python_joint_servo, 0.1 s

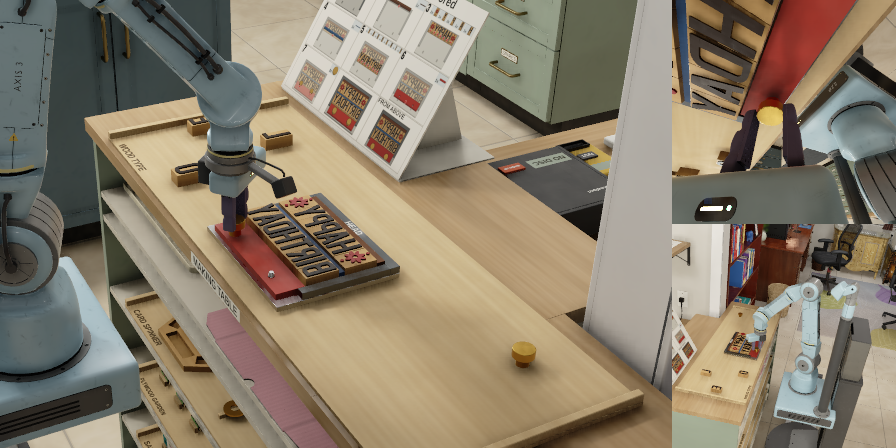R joints 21 3 9 137 -12 47 -155, 347 -59 56, -1 1 -100, -76 -65 0, 28. Torso joints 396. Camera -200 -1320 860, 43 75 -51, 88 -48 3
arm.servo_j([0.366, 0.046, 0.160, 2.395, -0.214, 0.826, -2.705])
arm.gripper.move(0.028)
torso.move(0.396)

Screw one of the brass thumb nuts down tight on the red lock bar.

arm.servo_j([0.362, 0.041, 0.155, 2.401, -0.210, 0.824, -2.611])
arm.gripper.move(0.000)
